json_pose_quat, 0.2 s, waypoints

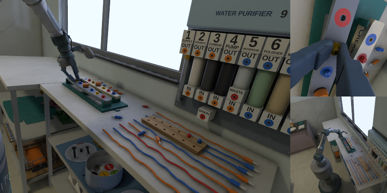R 438 564 903, 35 9 -93, 89 27 36, 13. Base. Camera 292 -493 1197, 50 80 -33, 87 -48 15
{"arm": {"position": [0.438, 0.564, 0.903], "rotation": [0.116, 0.585, 0.790, 0.145], "gripper": 0.013}, "base": [0.000, 0.000, 0.000]}

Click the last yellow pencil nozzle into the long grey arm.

{"arm": {"position": [0.438, 0.563, 0.907], "rotation": [0.118, 0.584, 0.790, 0.144], "gripper": 0.019}, "base": [0.001, 0.001, 0.000]}
